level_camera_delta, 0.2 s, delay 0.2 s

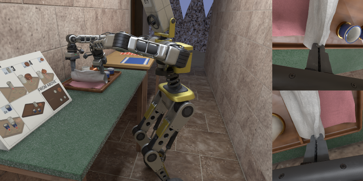R -437 381 1303, -2 100 -9, -24 -9 -97, 2. L -224 379 1247, 8 93 36, 22 -37 90, 2. Base. Camera 480, 1 38 92, 100 -1 0

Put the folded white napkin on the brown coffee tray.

R491540459486500504501 L491543461474500506499 B500500500
